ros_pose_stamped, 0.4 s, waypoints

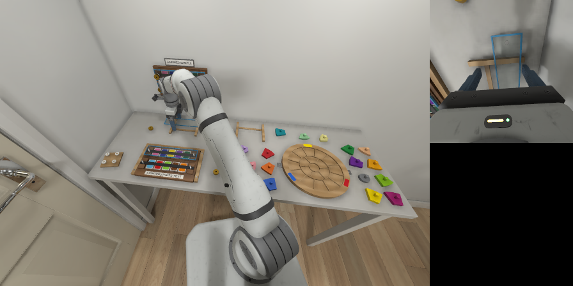R 701 245 845, 1 0 -100, 96 -28 1, 91. Base. Camera 1 138 1444, 65 -10 -75, -15 -99 0
pose: {position: {x: 0.7014, y: 0.2453, z: 0.8446}, orientation: {x: 0.800, y: 0.600, z: 0.004, w: 0.001}}
gripper: {position: 0.0912}
base: {forward: 0.0000, left: 0.0000, turn_left: 0.000}

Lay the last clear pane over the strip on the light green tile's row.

pose: {position: {x: 0.7014, y: 0.2456, z: 0.8428}, orientation: {x: 0.800, y: 0.600, z: 0.004, w: 0.001}}
gripper: {position: 0.0512}
